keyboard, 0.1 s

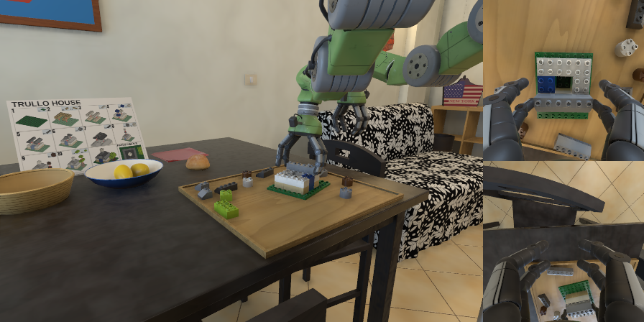R 389 153 999, 1 100 0, 54 0 -84, 45, tips 18 -31 147, 18 31 146, -18 30 147, -18 -30 147. L 171 227 789, -13 98 -15, -76 0 66, 109, tips 19 63 147, 18 -62 146, -18 -53 147, -18 54 147. Base. Camera 303, 0 26 97, 100 1 0

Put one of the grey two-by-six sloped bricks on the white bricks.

L> middle 0 -2 -1 ring 0 2 -1
